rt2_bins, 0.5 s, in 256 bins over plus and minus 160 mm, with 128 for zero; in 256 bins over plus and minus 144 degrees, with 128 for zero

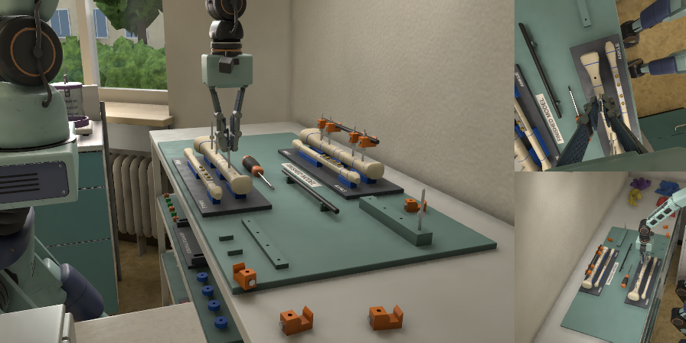R 405 97 124, 0 -1 -100, -100 3 0, 11. Base. Camera 131 -843 357, 32 90 -29, 94 -34 0

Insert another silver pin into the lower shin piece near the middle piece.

0 129 129 121 127 129 128 244 128 128 128
